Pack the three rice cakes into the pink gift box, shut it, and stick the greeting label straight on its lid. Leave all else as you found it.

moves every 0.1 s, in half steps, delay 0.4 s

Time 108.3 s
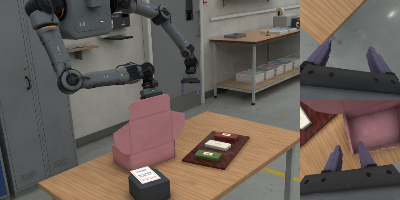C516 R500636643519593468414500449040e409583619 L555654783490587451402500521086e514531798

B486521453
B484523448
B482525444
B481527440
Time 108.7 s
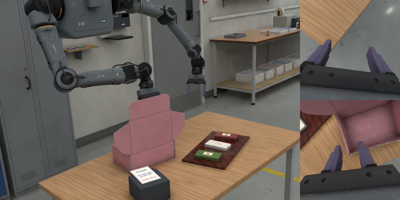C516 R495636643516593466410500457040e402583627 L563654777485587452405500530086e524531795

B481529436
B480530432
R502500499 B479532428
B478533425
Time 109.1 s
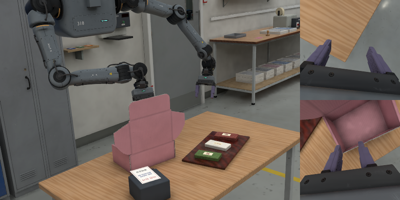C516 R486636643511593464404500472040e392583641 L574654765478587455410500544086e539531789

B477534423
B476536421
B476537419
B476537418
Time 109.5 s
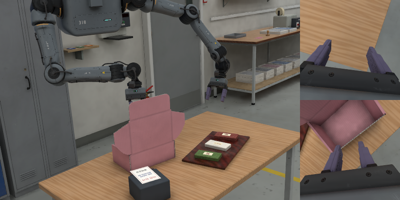C516 R476636645503593462400500492040e384583663 L587654746469587461422500562086e557531776

B475537417
B475538416
B475538415
B475538416
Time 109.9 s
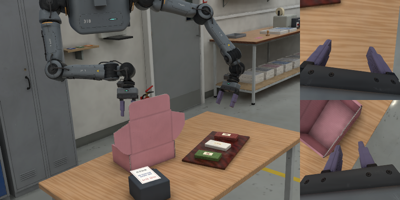C516 R464637650494593463401500517040e379583690 L596654721460587470439500579086e575531758

B476538416
B476538417
B476537419
B476535421
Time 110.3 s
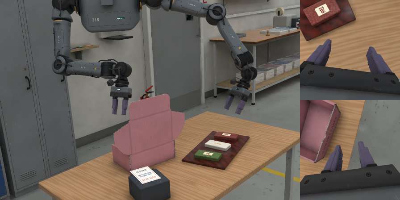C516 R453637658485593466409500541040e381583719 L599654693454587481461500592086e588531734

B477534422
B478534425
B478533428
B479531431
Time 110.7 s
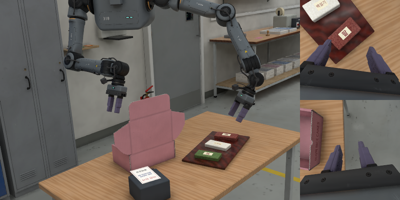C516 R445637669476593471422500563040e391583745 L595654665451587493486500599086e595531708

B480529434
B482527438
B483525443
B484523447
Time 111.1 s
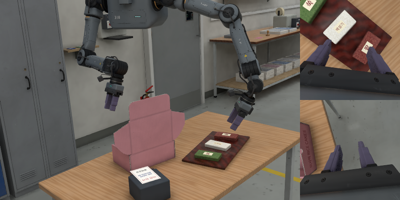C516 R440637680470593477439500579040e405583767 L586654642450587505509500600086e595531684

B485521452
B486519457
B488517462
B490515467
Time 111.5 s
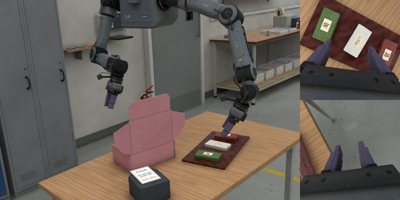C516 R438637690466593483455500590040e420583782 L573654625452587514528500596086e590531664

B491512472
B493509478
B495507484
B497505490
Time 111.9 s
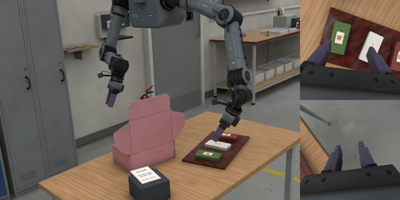C516 R438637697464593488468500595040e433583791 L563654614455587521541500591086e585531651

B498502495
hold
hold
hold
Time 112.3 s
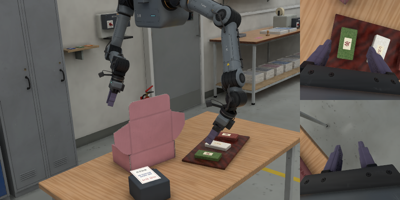C516 R438637701463593490475500597040e439583795 L557654609456587524547500588086e582531644

hold
hold
L488532507
L479562516
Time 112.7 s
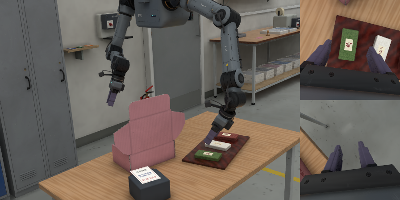C516 R438637701463593491476500597040e440583795 L556654609456587524548500588086e582531643

L471574521
L477570517500498500500e460560511
L481556512e463548509
L485538507500500500467e473536510
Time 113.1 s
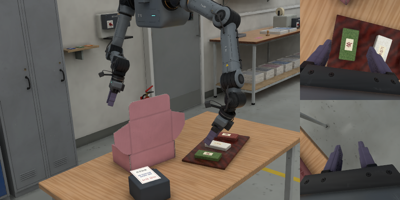C516 R438637701463593491476500597040e440583795 L556657609456587524548500588086e580533644

L492522503e484520508
L497510502
hold
hold
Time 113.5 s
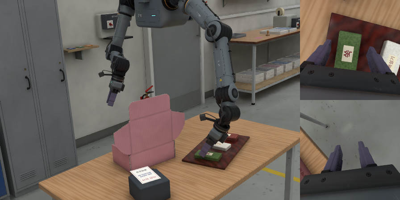C516 R438637701463593491476500597040e440583795 L550671613456586524547500588086e572547646

hold
hold
hold
hold
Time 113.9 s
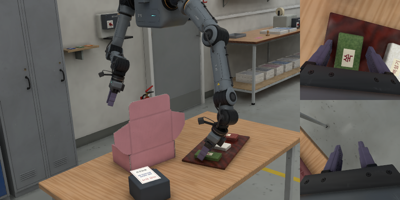C516 R438637701463593491476500597040e440583795 L549675613456586524548500588075e570550647

L500462500500498500493
L497428507502490499504
L489428528508462497500
L471450559516432499500
L459466578522418501500
